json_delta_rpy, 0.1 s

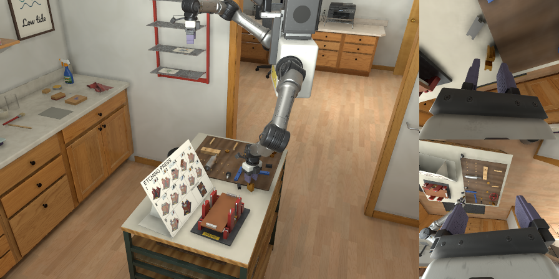R 544 -87 699, 0 0 -100, 0 -100 0, 94. L 198 317 78, 1 -1 -100, -80 -61 0, 36. Base. Camera 345 1841 1195, 4 -86 -50, -100 -5 1

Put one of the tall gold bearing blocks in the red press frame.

{"left": {"position": {"x": -0.8, "y": 0.1, "z": -2.6}}}
